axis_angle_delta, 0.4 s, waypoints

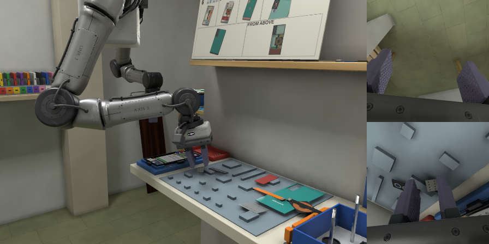R 258 -351 37, 22 -6 -97, -93 29 -23, 27. L 140 235 48, 0 0 -100, 0 100 0, 94. Base. Camera 122 -1128 314, 11 97 -21, 99 -11 1

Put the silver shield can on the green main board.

right position: 0.0 0.1 -2.0; rotation: -0.50 -0.85 0.13 0.8
left position: 0.0 0.0 0.0
base: 0.0 0.0 0.0
